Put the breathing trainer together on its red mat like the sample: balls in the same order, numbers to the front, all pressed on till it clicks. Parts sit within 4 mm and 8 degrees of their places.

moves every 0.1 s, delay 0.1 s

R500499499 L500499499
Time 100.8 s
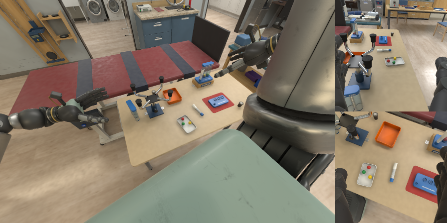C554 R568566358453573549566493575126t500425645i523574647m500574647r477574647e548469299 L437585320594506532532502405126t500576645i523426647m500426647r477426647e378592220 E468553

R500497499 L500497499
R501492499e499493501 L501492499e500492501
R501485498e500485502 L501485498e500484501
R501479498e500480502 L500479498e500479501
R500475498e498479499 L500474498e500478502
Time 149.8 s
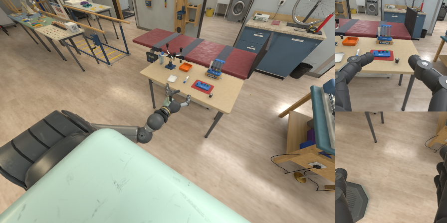C553 R649566227523574564596493474126t500425645i523574647m500574647r477574647e587470219 L524608359560504580580500440049t500534645i523397629m500467647r477397629e405608301 E532553

hold
hold
hold
L500499498
hold
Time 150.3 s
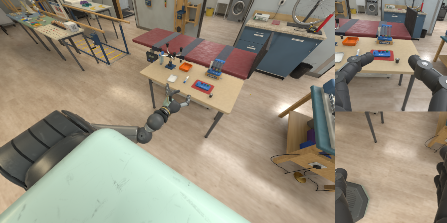C554 R649566226523574564596493474126t500425645i523574647m500574647r477574647e588470218 L525608358560504580580500440049t500534645i523397629m500467647r477397629e405608301 E532553

hold
hold
hold
L507512498500498500500t500496500m500504500
L515526496499495501500t500495500m500505500
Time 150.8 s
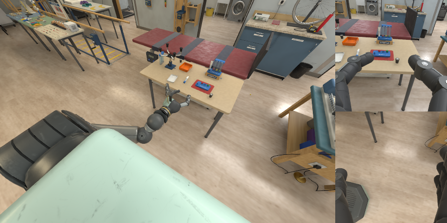C554 R649566226523574564596493474126t500425645i523574647m500574647r477574647e588470218 L526610358559504580580500440049t500534645i523397629m500468647r477397629e408611299 E532553

L523537495497493502500t500495500m500505500
L529544495495493503500t500494500m500505500
L531549495492492505500t500499500m500501500e550530481
L531550494489492506500t500497499i500501501m500504499r500501501e552524483
L532551494486493507500t500498500i500500499m500502500r500500499
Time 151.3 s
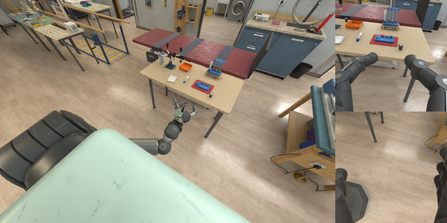C554 R649566226523574564596493474126t500425645i523574647m500574647r477574647e587470219 L541635356547517587588500452038t500529645i523398629m500473647r477398629e432628288 E532553

L531551495483493509500t500498499m500503499
L529547496479493510500t500497499i500501501m500503499r500501501
L528543496477493510500t500499500i500498498m500501500r500498498e556505492
L523535496478494509500t500498500m500502500e550500497
L517526498479495508500i500499499m500502500r500499499e542496500
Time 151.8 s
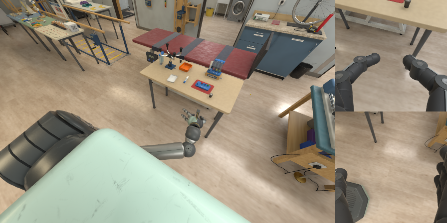C554 R649566226523574564596493474126t500425645i523574647m500574647r477574647e587470219 L557661354530555578593500464032t500526645i523400632m500476646r477400632e461633281 E532553

L512519499482496506500i500501500r500501500
L509513499486497504500t500500501i500496496m500499501r500496496
L504507499493499502500i500496496r500496496
L500501499498500501500i500496497r500496497
Li500496496r500496496
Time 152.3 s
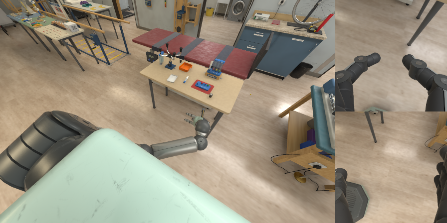C554 R649566226523574564596493474126t500425645i523574647m500574647r477574647e587470218 L561668353522572566595500468032t500526645i523402633m500476647r477402633e472631281 E532553

hold
Li500497497r500497497
hold
L498499501
hold
hold
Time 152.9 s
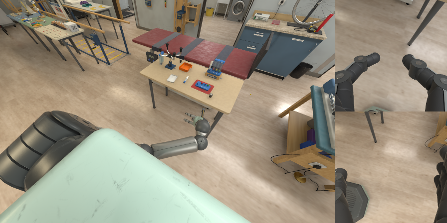C554 R649566226523574564596493474126t500425645i523574647m500574647r477574647e587470218 L561668354522572566595500468032t500526645i523398629m500476647r477398629e472631282 E532553

hold
R513499498493499500500
R529499497485498500500
R543500498479497500500
R553499499475497499500
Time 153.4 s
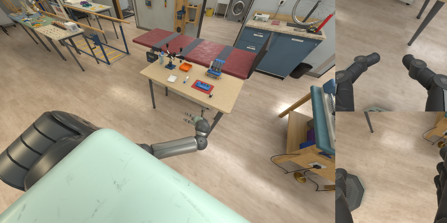C554 R661566225521585549597488479126t500425645i523574647m500574647r477574647e590474227 L561668354522572566595500468032t500526645i523398629m500476647r477398629e472631282 E532553

R556496503474499497500e514521530
R558493507474500495500
R556490513477501493500
R554488519479503492500
R552487525480504490500
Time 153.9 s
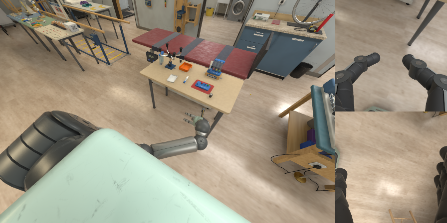C554 R693563230528596507595473487126t500425645i523574647m500574647r477574647e598486242 L561668353522572566595500468032t500526645i523398629m500476647r477398629e472631282 E532553

R550486530482505487500e511527523
R547487535484505485500e510528522
R544488539484506484500e511533523
R540492542485507482500
R538496545486507479500
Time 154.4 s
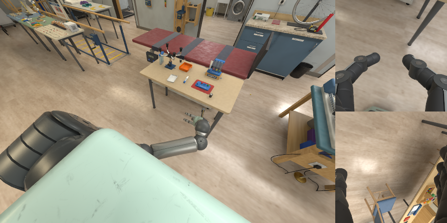C554 R720557250551582474583445489126t500425645i523574647m500574647r477574647e604503254 L561668353522572566595500468032t500526645i523398629m500476647r477398629e472631281 E532553

R534503545485507477500
R528510544485506475500
R521518537484504475500
R514523527482502475500
R508525517481500476500
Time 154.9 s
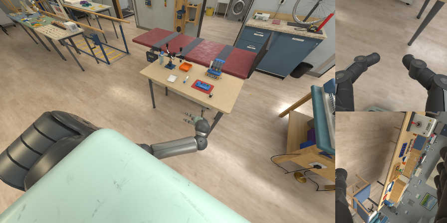C554 R735564271575543449551414503126t500425645i523574647m500574647r477574647e609534264 L561668353522572566595500468032t500526645i523398629m500476647r477398629e472631281 E532553

R503524511479498478500
R499519507478496479500
R496515505477495481500
R493508505476494482500
R490504509476493483500
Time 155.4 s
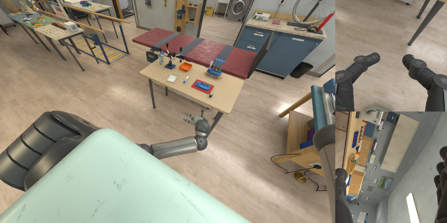C554 R735574276585490449516411543126t500425645i523574647m500574647r477574647e605567266 L561668353522572566595500468032t500526645i523398629m500476647r477398629e472631281 E532553

R486499514476492484500
R482495517476492485500
R478493523476492485500
R474490529476491484500
R467490534476490484500
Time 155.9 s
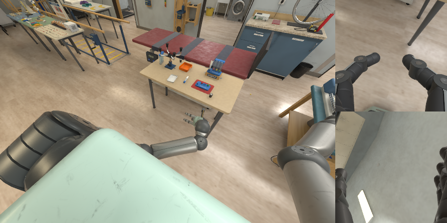C554 R726572289582449476484439578126t500425645i523574647m500574647r477574647e598590260 L561668353522572566595500468032t500526645i523398629m500476647r477398629e472631281 E532553

R462490538477490485500
R459491540480490486500e489525486
R456491541481490486500e491521487
R454493539483491487500
R452495538485491487500
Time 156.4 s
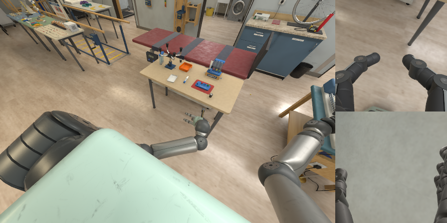C554 R703568312567427515458480588126t500425645i523574647m500574647r477574647e589606253 L561668353522572566595500468032t500526645i523398629m500476647r477398629e472631281 E532553

R452497535487492488500
R450497533488492488500
R448499531489492489500
R448500530490492489500
R449500529491492490500e494509493
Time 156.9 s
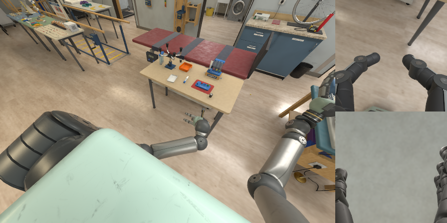C554 R676568332546422541443510582126t500425645i523574647m500574647r477574647e584615245 L561668353522572566595500468032t500526645i523398629m500476647r477398629e472631281 E532553

R450500527492492490500e494507494
R454501525492493491500e496505494
R459500522493494492500
R466500518494495493500
R474500513496496495500
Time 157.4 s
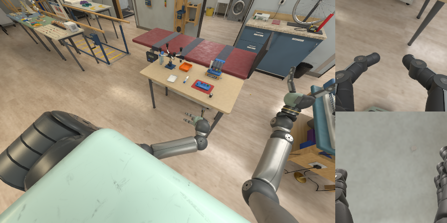C554 R653569346528423557437530572126t500425645i523574647m500574647r477574647e580619242 L561668353522572566595500468032t500526645i523398629m500476647r477398629e472631281 E532553

R485500507498497497500
R494499502
R499498499
hold
hold
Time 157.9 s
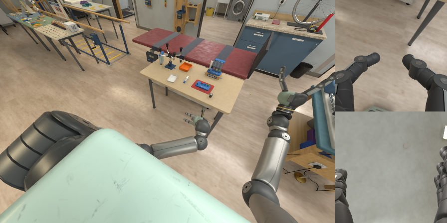C554 R649569348525423559436533569126t500425645i523574647m500574647r477574647e580619241 L561668353522572566595500468032t500526645i523398629m500476647r477398629e472631281 E532553

hold
R498498499
R498497498
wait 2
R498499499
hold
B501499500
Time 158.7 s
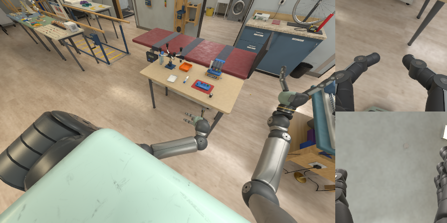C554 R649569347525423559436533569126t500425645i523574647m500574647r477574647e580619241 L561668353522572566595500468032t500526645i523398629m500476647r477398629e472631281 E532553

B504498500
B508495499
B513491499
B517488499
B522485499
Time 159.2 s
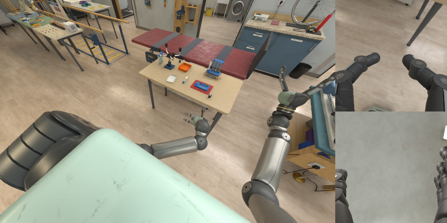C554 R649569348525423559436533569126t500425645i523574647m500574647r477574647e583619242 L562668353522572566595500468032t500526645i523398629m500476647r477398629e474631282 E532553

B526483498
B530480498
B534477498
B537475498
B541473497
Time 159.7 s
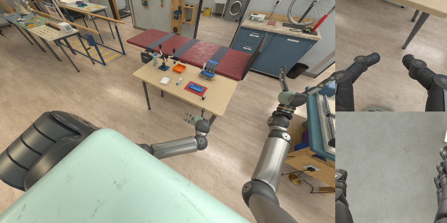C554 R649569348525423559436533569126t500425645i523574647m500574647r477574647e583619242 L562668353522572566595500468032t500526645i523398629m500476647r477398629e475631282 E532553

B544471497
B547469497
B550467497
B553465497
B554464497
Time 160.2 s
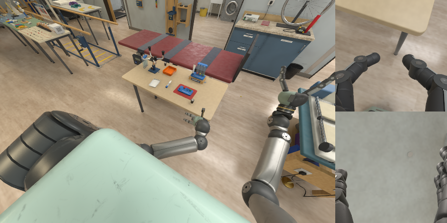C554 R649569348525423559436533569126t500425645i523574647m500574647r477574647e584619243 L562668353522572566595500468032t500526645i523398629m500476647r477398629e476631283 E532553

B556462496
B557461496
B558460496
B559461496
B559461496
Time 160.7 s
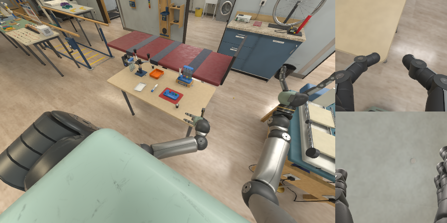C554 R649569347525423559436533569126t500425645i523574647m500574647r477574647e584619243 L561668353522572566595500468032t500526645i523398629m500476647r477398629e476631283 E532553

B559461497
B558461497
B557462496
B556462496
B556462497
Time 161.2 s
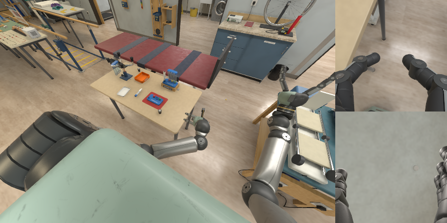C554 R649569347525423559436533569126t500425645i523574647m500574647r477574647e584619243 L561668353522572566595500468032t500526645i523398629m500476647r477398629e476631283 E532553

B553465497
B551466497
B550467497
B547469497
B542471497
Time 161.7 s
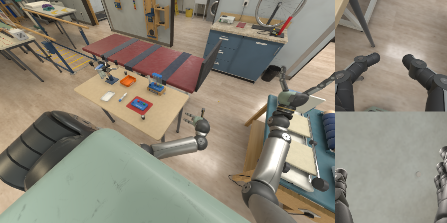C554 R648569347525423559436533569126t500425645i523574647m500574647r477574647e583619242 L561668353522572566595500468032t500526645i523398629m500476647r477398629e475631282 E532553

B539473497
B537475498
B533478498
B529481498
B525483498
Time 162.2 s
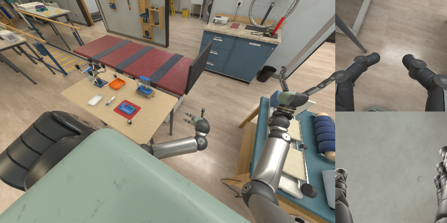C554 R648569347525423559436533569126t500425645i523574647m500574647r477574647e581619242 L561668353522572566595500468032t500526645i523398629m500476647r477398629e473631282 E532553

B520487499
B516489499
B512492499
B507495500
hold
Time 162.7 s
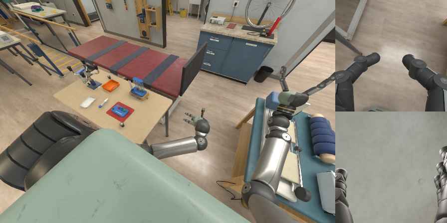C554 R648569347525423559436533569126t500425645i523574647m500574647r477574647e580619241 L561668353522572566595500468032t500526645i523398629m500476647r477398629e471631281 E532553

hold
hold
hold
hold
hold
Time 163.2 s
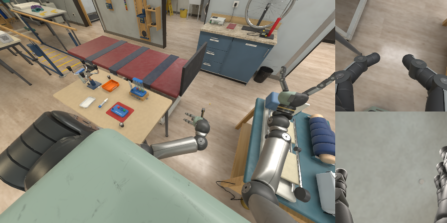C554 R649569347525423559436533569126t500425645i523574647m500574647r477574647e581619241 L561668353522572566595500468032t500526645i523398629m500476647r477398629e472631281 E532553

hold
hold
hold
hold
hold
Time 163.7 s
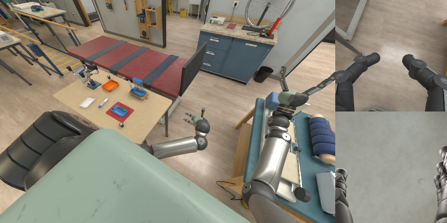C554 R649569347525423559436533569126t500425645i523574647m500574647r477574647e580619241 L561668353522572566595500468032t500526645i523398629m500476647r477398629e472631281 E532553

B502500500
B504500500
B508500500
B511500500
B515500500
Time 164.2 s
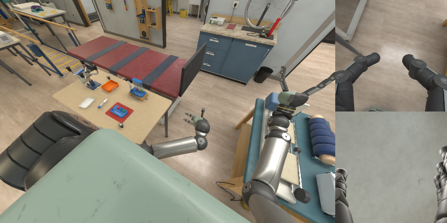C554 R649569348525423559436533570126t500425645i523574647m500574647r477574647e581619242 L561668353522572566595500468032t500526645i523398629m500476647r477398629e472631282 E532553

B517500501
B520499501
B524499500
B527500500
B529500501
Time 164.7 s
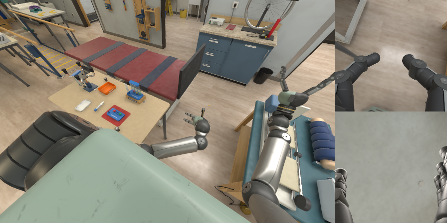C554 R649569348525423559436533570126t500425645i523574647m500574647r477574647e580619242 L561668354522572566595500468032t500526645i523398629m500476647r477398629e472631282 E532553

B531499501
B535499500
B537500500
B540500501
B543499501
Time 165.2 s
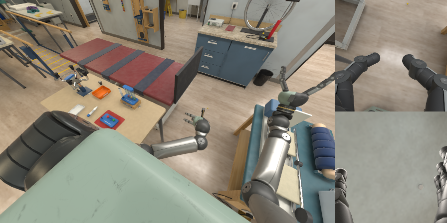C554 R649569348525423559436533570126t500425645i523574647m500574647r477574647e580619242 L561668353522572566595500468032t500526645i523398629m500476647r477398629e472631282 E532553

B545499501
B547499501
B548499501
B551499501
B552499501
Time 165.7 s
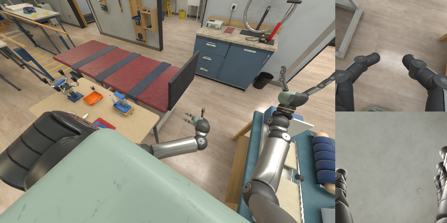C554 R649569348525423559436533570126t500425645i523574647m500574647r477574647e580619242 L561668353522572566595500468032t500526645i523398629m500476647r477398629e472631281 E532553

B553499501
B556499501
B557499501
B558499501
B559499501
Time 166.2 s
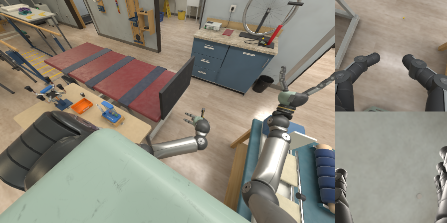C554 R649569348525423559436533569126t500425645i523574647m500574647r477574647e580619241 L561668353522572566595500468032t500526645i523398629m500476647r477398629e472631281 E532553

B559499501
B560499501
B561499501
B561499501
B560499501
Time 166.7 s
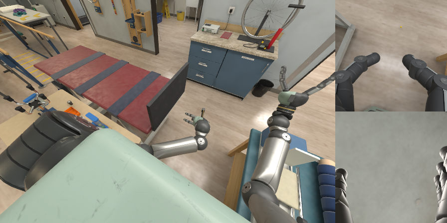C554 R649569348525423559436533569126t500425645i523574647m500574647r477574647e580619241 L561668353522572566595500468032t500526645i523398629m500476647r477398629e472631281 E532553

B560499501
B561499501
B559499501
B559499501
B559499501
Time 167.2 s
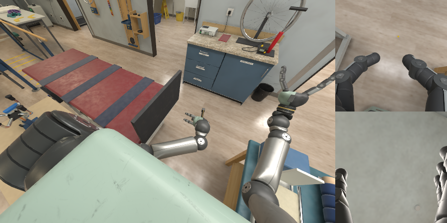C554 R649569347525423559436533569126t500425645i523574647m500574647r477574647e580619241 L561668353522572566595500468032t500526645i523398629m500476647r477398629e472631281 E532553

B559499501
B557499501
B556499501
B553499501
B552500501
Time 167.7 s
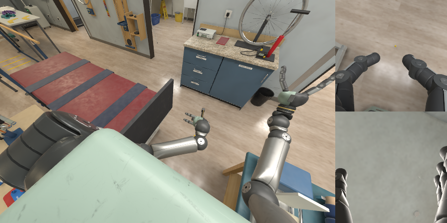C554 R648569347525423559436533569126t500425645i523574647m500574647r477574647e580619241 L561668353522572566595500468032t500526645i523398629m500476647r477398629e472631281 E532553

B551500501
B548499501
B547499501
B545499500
B542499500
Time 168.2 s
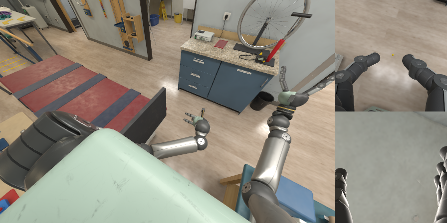C554 R649569347525423559436533569126t500425645i523574647m500574647r477574647e580619241 L561668353522572566595500468032t500526645i523398629m500476647r477398629e472631281 E532553

B539499501
B537500501
B535500501
B532500500
B529499500
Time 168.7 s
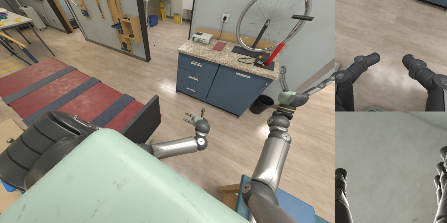C554 R648569347525423559436533569126t500425645i523574647m500574647r477574647e580619241 L561668353522572566595500468032t500526645i523398629m500476647r477398629e472631281 E532553

B527499501
B524499501
B520500500
B518500500
B514500500
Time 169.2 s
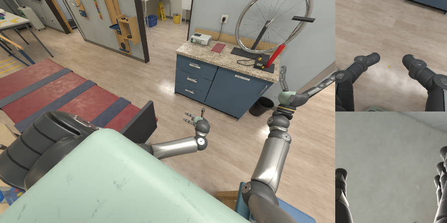C554 R648569347525423559436533569126t500425645i523574647m500574647r477574647e580619241 L561668353522572566595500468032t500526645i523398629m500476647r477398629e472631281 E532553

B511500500
B508500500
B505500500
hold
hold
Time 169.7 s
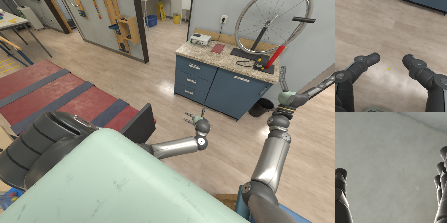C554 R648569347525423559436533569126t500425645i523574647m500574647r477574647e580619241 L561668353522572566595500468032t500526645i523398629m500476647r477398629e472631281 E532553

hold
R499500499 L499500499
R499503500e502501502 L499503500e502503500
R499506500e502505502 L499506500e501507501
R499508500e502509501 L499509500e501510501
